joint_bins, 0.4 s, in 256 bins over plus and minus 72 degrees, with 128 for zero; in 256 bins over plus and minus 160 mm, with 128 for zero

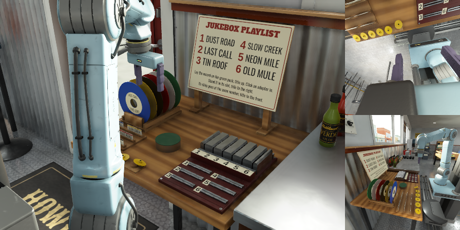R joints -31 6 2 101 -26 88 8, 394 218 300, 0 0 -100, 0 -100 0, 72. Torso joints 454. Base. Camera -249 -475 647, 67 60 -44, 66 -75 -3

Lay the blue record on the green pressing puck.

129 127 128 129 128 128 127 255 128 127 188 128
